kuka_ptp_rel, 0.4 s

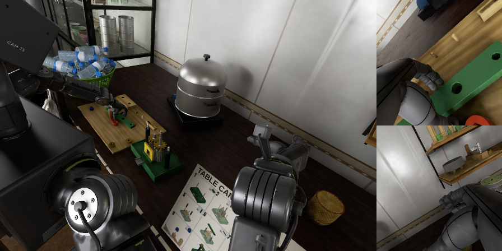R joints 136 123 -81 136 81 -67 92, 341 -441 496, 81 48 -33, 53 -84 10, 81, tips 13 -10 103, 18 89 104, 3 90 105, -11 90 102, -24 88 86. L joints 84 45 -120 67 69 -23 38, 646 344 33, 3 8 -100, -99 10 -2, 51, tips 13 -8 104, 20 -71 105, 5 -71 105, -9 -34 56, -18 -33 50. Torso joints 683. Base. Camera -58 -408 752, 74 32 -59, 49 -86 14

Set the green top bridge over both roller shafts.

L: PTP_REL {A1 -0.09, A2 0.05, A3 0.02, A4 0.01, A5 -0.10, A6 0.06, A7 0.05}
L: GRIP(39.2)
L: SET_thumb({thumb_x -0.1, thumb_y -5.7, thumb_z -0.3})
L: SET_index({index_x 0.0, index_y 6.1, index_z 0.0})
L: SET_middle({middle_x 0.0, middle_y 5.7, middle_z -0.1})
